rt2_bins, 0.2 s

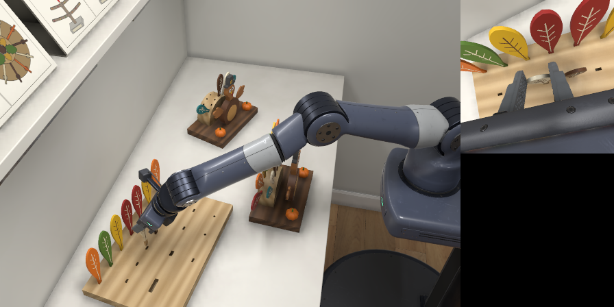R 782 289 134, 60 -8 -80, -14 -99 -1, 33. Base. Camera 383 1001 1096, 16 -72 -68, -98 -22 0

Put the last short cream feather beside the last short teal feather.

0 128 126 159 125 129 126 204 128 128 128
